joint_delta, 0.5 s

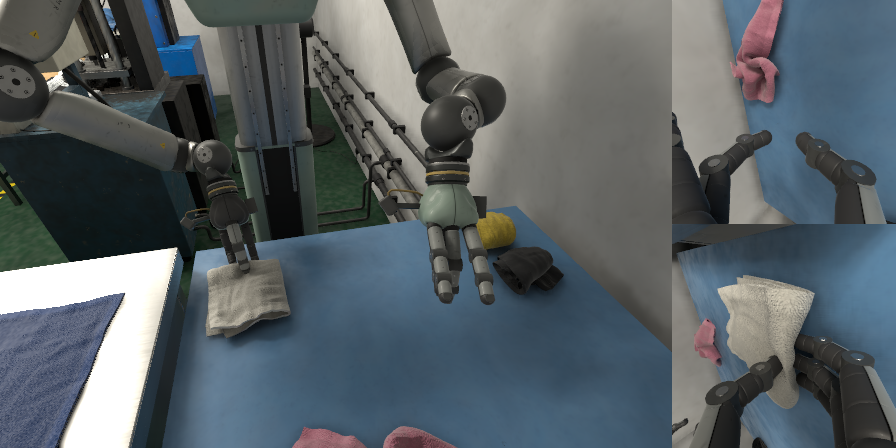R joints 53 25 -147 108 66 -66 -110, 374 -93 877, 68 16 -71, -71 -10 -70, 7, tips 0 -10 144, 23 19 146, 0 15 148, -23 20 146. L joints 11 25 -12 102 -48 -56 55, 610 212 999, 59 -16 -79, -76 21 -61, 24, tips 0 22 145, 23 -103 129, 0 -20 146, -23 -102 129. Torso joints 937. Base. Camera 904 4 1378, -77 14 -62, 19 98 -2

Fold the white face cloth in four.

R484517527506505510467533t500476500i500506500m500513497r500506500 L500500501501497499502499t500501500i500500500m500500501r500500500 T499 B500500500
